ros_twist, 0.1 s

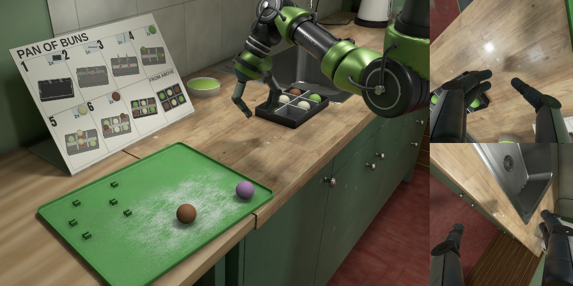R 508 -299 128, 63 -11 -77, 76 -13 64, 126, tips 0 -75 146, 12 74 147, -12 74 147. L 442 286 91, -3 -15 -99, 19 97 -16, 33, tips 0 25 146, 12 -24 146, -12 -25 147. Base. Camera -366 783 540, 78 -37 -50, -43 -90 -1

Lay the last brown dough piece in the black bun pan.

right_twist: {linear: {x: 0.000, y: 0.000, z: 0.000}, angular: {x: 0.00, y: 0.00, z: 0.00}}
right_gripper: {position: 0.126}
right_thumb: {thumb_x: 0.000, thumb_y: 0.000, thumb_z: 0.000}
right_index: {index_x: 0.000, index_y: 0.000, index_z: 0.000}
right_middle: {middle_x: 0.000, middle_y: 0.000, middle_z: 0.000}
left_twist: {linear: {x: -0.133, y: 0.183, z: -0.002}, angular: {x: 0.01, y: -0.01, z: 0.15}}
left_gripper: {position: 0.033}
left_thumb: {thumb_x: 0.000, thumb_y: 0.000, thumb_z: 0.000}
left_index: {index_x: 0.000, index_y: 0.000, index_z: 0.000}
left_middle: {middle_x: 0.000, middle_y: 0.000, middle_z: 0.000}
cmd_vel: {linear: {x: 0.000, y: 0.000}, angular: {z: 0.00}}
